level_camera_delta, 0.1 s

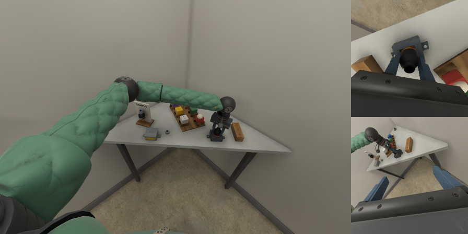R 607 420 161, -42 51 75, 88 44 19, 110. L 261 617 530, 0 100 0, -81 0 59, 43. Base. Camera 1528, 0 68 73, 100 0 0

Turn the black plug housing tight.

R500500500500500500500 L500500500500500500510 B500500500
